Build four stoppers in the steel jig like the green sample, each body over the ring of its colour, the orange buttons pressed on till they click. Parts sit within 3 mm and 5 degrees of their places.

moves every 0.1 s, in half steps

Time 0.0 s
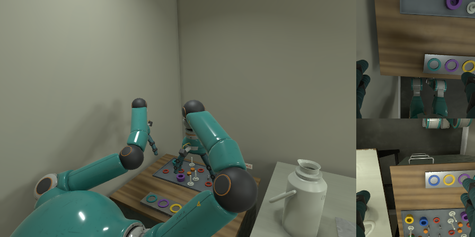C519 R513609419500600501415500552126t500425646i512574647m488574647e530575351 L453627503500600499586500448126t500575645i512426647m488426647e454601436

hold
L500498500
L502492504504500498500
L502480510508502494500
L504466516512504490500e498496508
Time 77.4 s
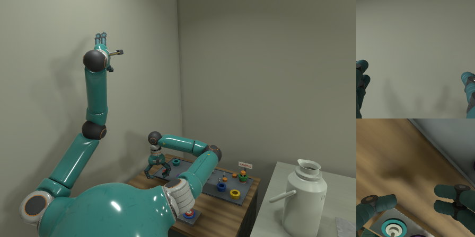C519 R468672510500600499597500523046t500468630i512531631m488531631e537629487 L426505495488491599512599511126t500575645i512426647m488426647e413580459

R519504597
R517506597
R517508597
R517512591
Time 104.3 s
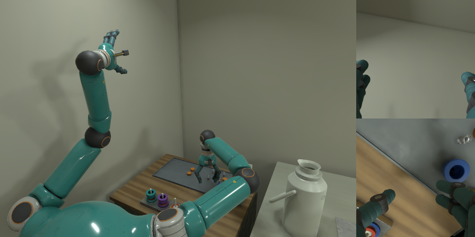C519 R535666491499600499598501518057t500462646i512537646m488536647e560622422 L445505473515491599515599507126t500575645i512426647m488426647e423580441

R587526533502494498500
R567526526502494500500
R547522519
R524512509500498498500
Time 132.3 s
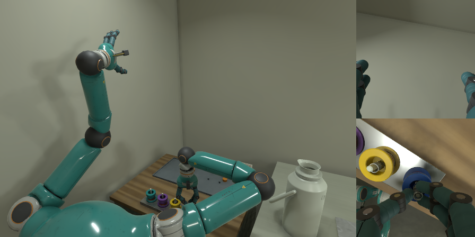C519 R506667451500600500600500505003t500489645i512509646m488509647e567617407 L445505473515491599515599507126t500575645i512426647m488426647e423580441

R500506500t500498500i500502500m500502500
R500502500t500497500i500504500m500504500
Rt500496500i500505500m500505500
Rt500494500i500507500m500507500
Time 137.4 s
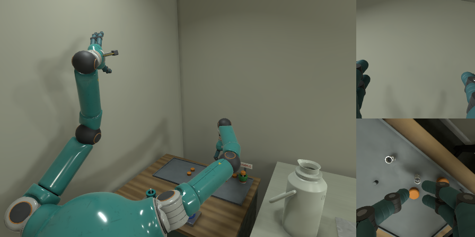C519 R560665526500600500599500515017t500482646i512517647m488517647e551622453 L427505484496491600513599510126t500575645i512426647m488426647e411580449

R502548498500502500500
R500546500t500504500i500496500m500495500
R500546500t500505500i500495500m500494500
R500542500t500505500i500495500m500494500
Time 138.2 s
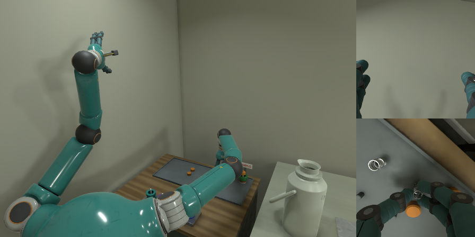C519 R560679526500600500599500514003t500489646i512510647m488509648e553627452 L427505484496491600513599510126t500575645i512426647m488426647e411580449

Rt500504497i500497498m500496497
hold
Rt500507497i500495498m500496498
Rt500506499
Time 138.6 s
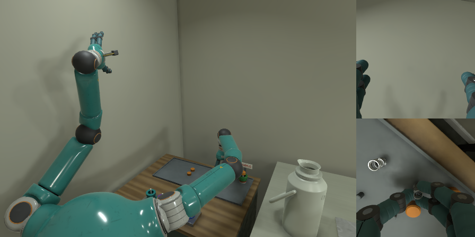C519 R560679526500600500599500514002t500490645i512510647m488507646e553627452 L427505484496491600513599509126t500575645i512426647m488426647e411580449

hold
hold
hold
R500500498t500504498i500495499m500498500
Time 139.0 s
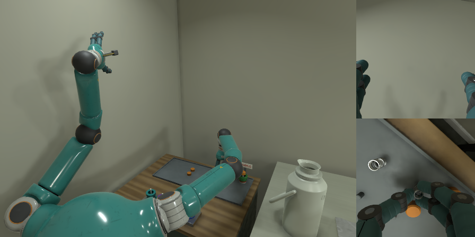C519 R560679526500600500599500514001t500491646i512511647m488507646e553627452 L427505484496491600513599510126t500575645i512426647m488426647e411580449

Rm500499500
hold
hold
R498478498
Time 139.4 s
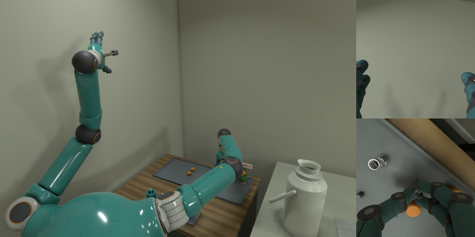C519 R560679526500600500599500514001t500491645i512511647m488507647e553627452 L427505484496491600513599510126t500575645i512426647m488426647e411580449

R492456494500502500500
R465454477500504500500
R437464456500504500500
R424472446500504500500
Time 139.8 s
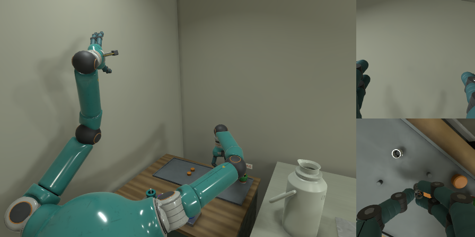C519 R553670521500600500599500512001t500491645i512511647m488507647e556623447 L427505484496491600513599510126t500575645i512426647m488426647e411580449

R420476444500504502500
R416478443498504502500i500494497
R416478441498506502500i500493497m500498499
R416480441
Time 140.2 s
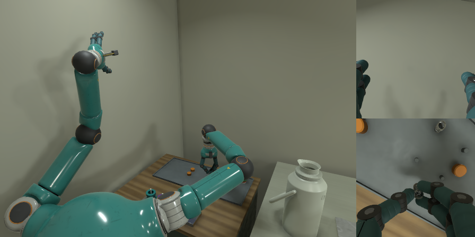C519 R537666511500600500600500510001t500491645i512510647m488507647e560619440 L427505484496491600513599510126t500575645i512426647m488426647e411580449

R416482441500504502500t500505498
R416482443500504502500
R418482444498504502500e498490500
R416482443498504500500e494488508
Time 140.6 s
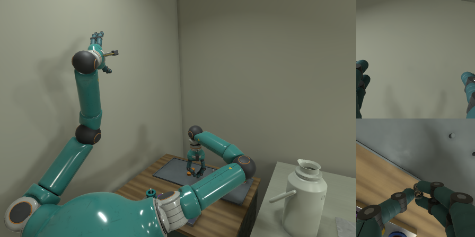C519 R517661497500600501600500506001t500491646i512510647m488507646e561617438 L427505484496491600513599510126t500575645i512426647m488426647e411580449

R416482443498504500500
R416484443498504502500
R416486441500506502500
R418486444
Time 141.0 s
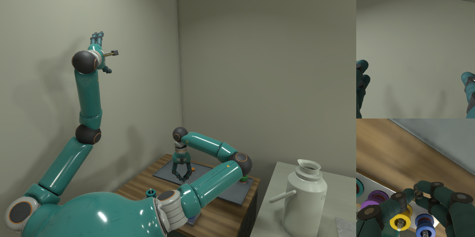C519 R499658485500600501600500503001t500491645i512510647m488506646e558616442 L427505484496491600513599509126t500575645i512426647m488426647e411580449

R418486444498504500500t500504498m500499500
R420488446498504502500i500494498
R425492450498504502500t500504499e461492545
R441496460500504500500
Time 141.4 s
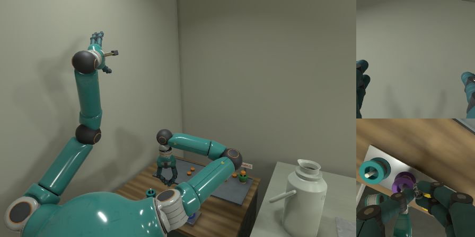C519 R481655473500600500600500500001t500490645i512510647m488507647e551616452 L427505484496491600513599509126t500575645i512426647m488426647e411580449

R457500471500504500500
R478504483
hold
R500500500
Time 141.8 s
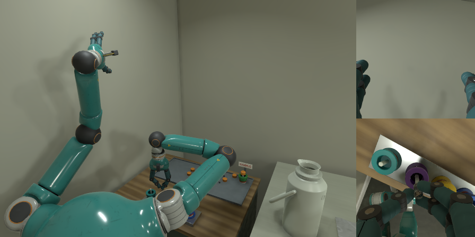C519 R475656469500600500600500498001t500490646i512510647m488507647e547615457 L427505484496491600513599509126t500575645i512426647m488426647e411580449

hold
R500502502
R500512502
R500526500498500502500
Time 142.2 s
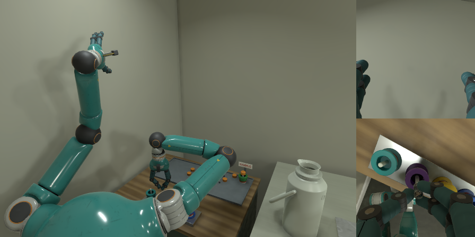C519 R475657469500600500600500498001t500490646i512510647m488507647e547616457 L427505484496491600513599509126t500575645i512426647m488426647e411580449

R500534500
R500536500
R500534500
R500532500t500503499i500496499m500499500
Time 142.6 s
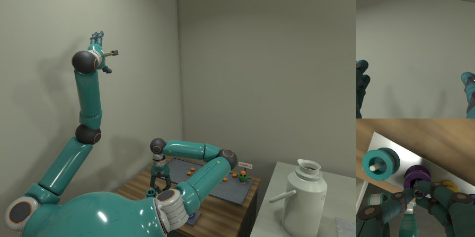C519 R475664469499600499600501498001t500490646i512510647m488507647e548619456 L427505484496491600513599509126t500575645i512426647m488426647e411580449

R500524500t500501500i500499500
R500516500t500499500i500501500m500501500
R500508500t500498500i500502500m500502500
Rt500496500i500503500m500504500
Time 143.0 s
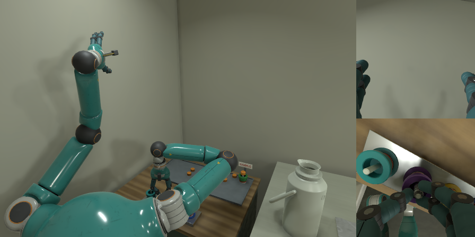C519 R475668469499600499600501498003t500489646i512512648m488507647e548621456 L427505484496491600513599509126t500575645i512426647m488426647e411580449

Rt500495500i500504500m500505500
Rt500493500i500508499m500511500
Rt500495499i500508498m500511499
Ri500503499m500507499
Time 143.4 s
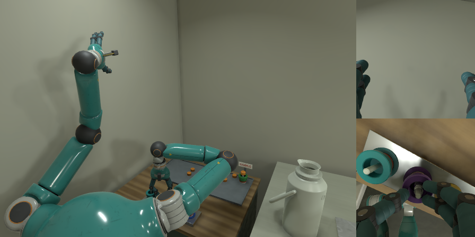C519 R475668469499600499600501498019t500482646i512519646m488518646e548621456 L427505484496491600513599510126t500575645i512426647m488426647e411580449

Rm500502500
Ri500498501
R500498500i500498500m500499500
R500492500m500499500
R500482500
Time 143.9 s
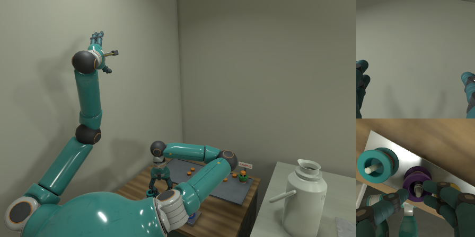C519 R475667469499600499600501498019t500482645i512518647m488518646e548621456 L427505484496491600513599509126t500575645i512426647m488426647e411580449

R506468506
R516458514500502500500
R537466537t500503499i500498499m500498499
R560478560500502500500t500500501i500501500m500501500
